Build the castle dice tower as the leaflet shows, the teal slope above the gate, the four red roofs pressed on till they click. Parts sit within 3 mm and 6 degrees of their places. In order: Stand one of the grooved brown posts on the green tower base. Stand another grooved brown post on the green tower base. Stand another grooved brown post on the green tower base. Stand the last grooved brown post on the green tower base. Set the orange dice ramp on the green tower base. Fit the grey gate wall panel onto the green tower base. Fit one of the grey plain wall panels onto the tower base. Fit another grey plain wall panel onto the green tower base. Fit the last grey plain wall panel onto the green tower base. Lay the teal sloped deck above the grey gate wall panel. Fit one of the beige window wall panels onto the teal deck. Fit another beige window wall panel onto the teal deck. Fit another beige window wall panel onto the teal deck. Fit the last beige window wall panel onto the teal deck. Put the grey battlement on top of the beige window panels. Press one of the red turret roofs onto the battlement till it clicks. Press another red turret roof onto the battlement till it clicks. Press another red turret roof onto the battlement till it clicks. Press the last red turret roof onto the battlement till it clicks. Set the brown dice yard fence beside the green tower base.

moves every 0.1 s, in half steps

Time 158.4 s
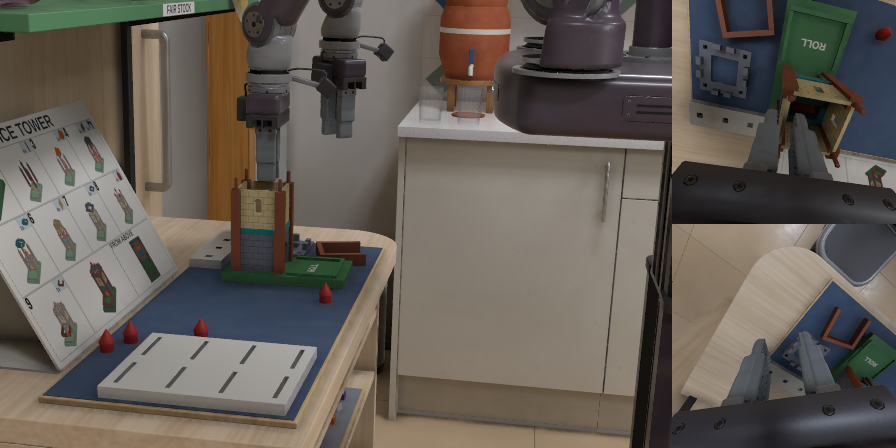C514 R497567674499600501558501419032e538453662 L473575622500600499487499401016e512468595

R475538466500530500540 L502452480
R471546462500534500540 L503466454
R468548461500536500540 L506482427
R467548459500538500523 L505490402
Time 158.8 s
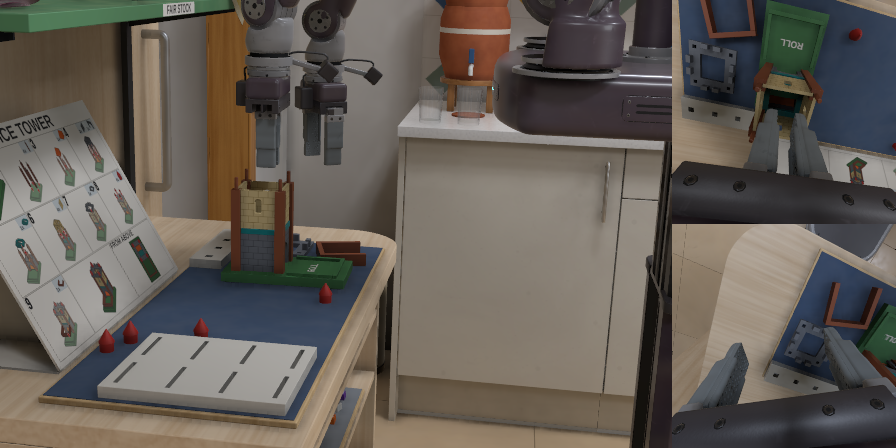C514 R491576667500600501540501408081e530461658 L473570614500600500487500401016e513461589

R467550459501538502500 L505490386
R469550458499538503500 L507492380
R469550458499538503500 L508492379
R468550461499538503500 L508492379
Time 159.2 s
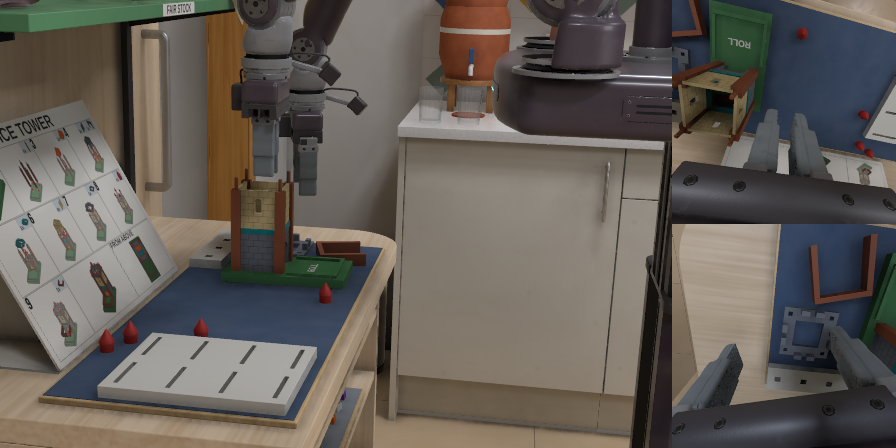C514 R483588658500600501510501400094e523471654 L474568587500600500487500401016e513454575

R468550461500536500500 L508490379
R469550463500534500500 L509492381
R471550466499532503500 L508492382
R480544477499522503500 L505492386
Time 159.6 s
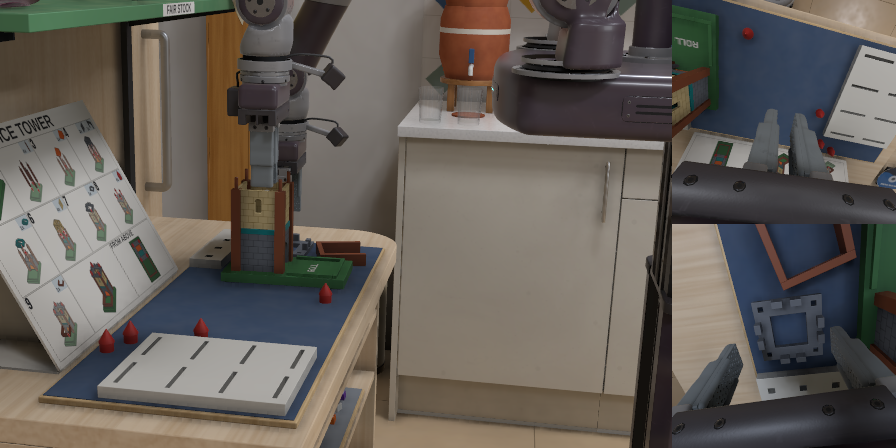C514 R477599651500600501486501401094e517483649 L476566563501600501487501401016e513450561

R490534487499512503500 L506492395
R497518495 L506494420
L507496445
L504496472
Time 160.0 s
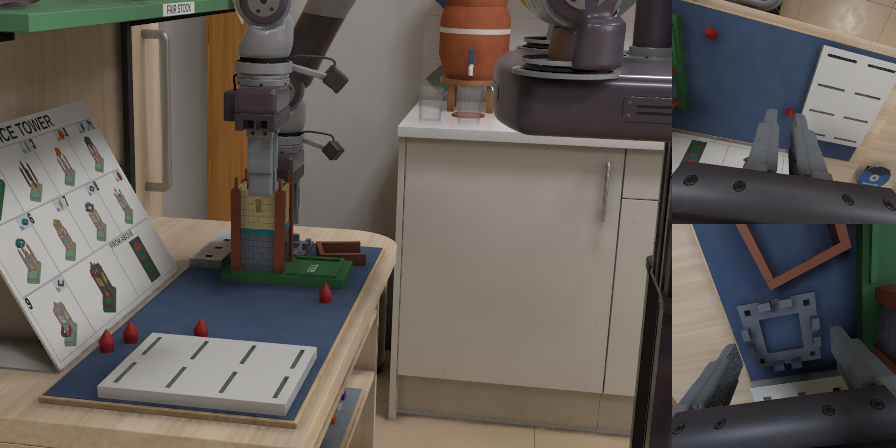C514 R476602649500600501483501401094e516488648 L476565549501600501487501401016e514449551

hold
hold
hold
hold
hold
